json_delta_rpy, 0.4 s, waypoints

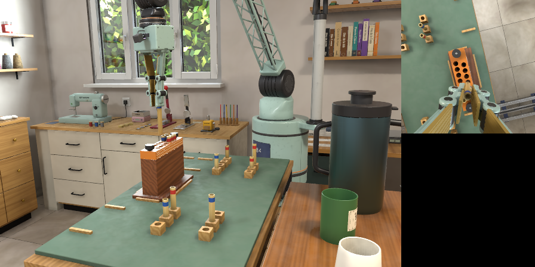R 814 200 326, 0 0 -100, 24 -97 0, 14. Base. Camera 1356 1271 453, -54 -81 -20, -83 56 -3

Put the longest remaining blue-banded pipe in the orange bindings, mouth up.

{"arm": {"position": {"x": 0.4, "y": -0.1, "z": -54.6}, "rotation": {"roll": -0.4, "pitch": 0.4, "yaw": -0.5}, "grip": 0.04}, "base": {"forward": -0.1, "left": 0.2, "turn_left": 0.0}}
